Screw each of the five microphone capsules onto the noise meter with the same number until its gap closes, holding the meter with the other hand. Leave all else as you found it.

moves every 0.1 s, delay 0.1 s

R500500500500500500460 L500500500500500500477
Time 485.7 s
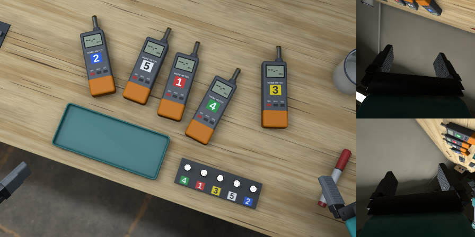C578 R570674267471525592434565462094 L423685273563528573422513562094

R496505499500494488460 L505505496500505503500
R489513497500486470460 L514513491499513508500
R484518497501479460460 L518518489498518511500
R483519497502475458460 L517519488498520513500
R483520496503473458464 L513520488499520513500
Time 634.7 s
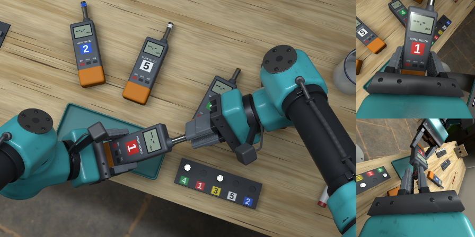C578 R503684279412540475453427549013 L475698274578559521526500404054

R500500500497501499500
R500500500482508495496
R500500500465516490500
R500500500455521487500
R500500500454521487500
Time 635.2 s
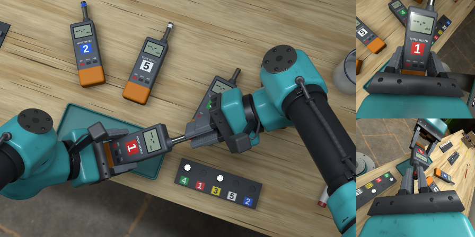C578 R503684279412540474455447572012 L475698274578559521526500404054

R500500500453522487500
R500500500454521487500
R500500500453521487500
R500500500454521487500
R500500500453522487500
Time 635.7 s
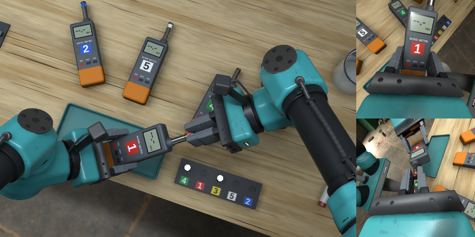C578 R503684279412540475484525595012 L475698274578559521526500404054

R500500500454521487500
R500500500454521487500
R500500500453521487500
R500500500453522487500
R500500500453522487500
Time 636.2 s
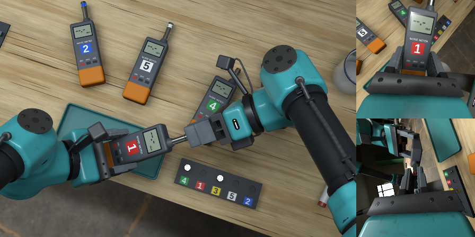C578 R503684279412540474532590530012 L475698274578559521526500403054

R500500500453522487500
R500500500453521487500
R500500500453521487500
R500500500453522486500
R500500500453522486500
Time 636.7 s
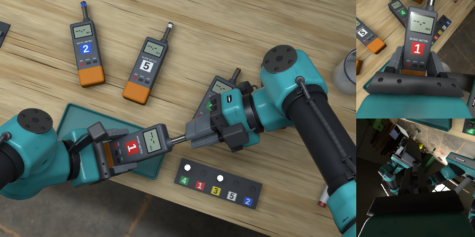C578 R503684279412539474546564439012 L475698274578559521526500404054

R500500500453521487500
R500500500454521487500
R500500500453522487500
R500500500453522487500
R500500500454521487500
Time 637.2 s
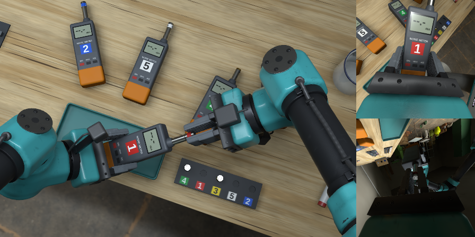C578 R503684279412540475518479404012 L475698274578559521526500404054

R500500500453521487500
R500500500453522487500
R500500500454522487500
R500500500454521487500
R500500500453521487500
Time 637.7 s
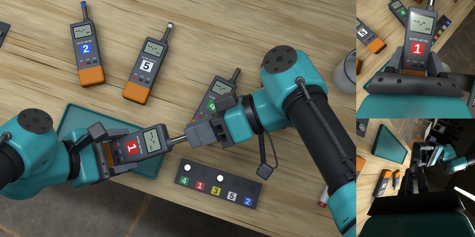C578 R503684279412540475474414457012 L475698274578559521526500404054

R500500500464516490500
R500500500483508494500
R500500501496502498500
R500500500
hold
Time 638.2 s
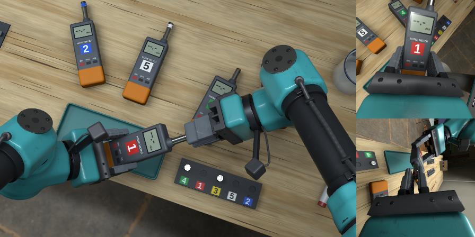C578 R503684279412540474456411511012 L475698274578559521527500404054

R500500500500500500510
R500500500500500500507
hold
hold
R500500500510495502500
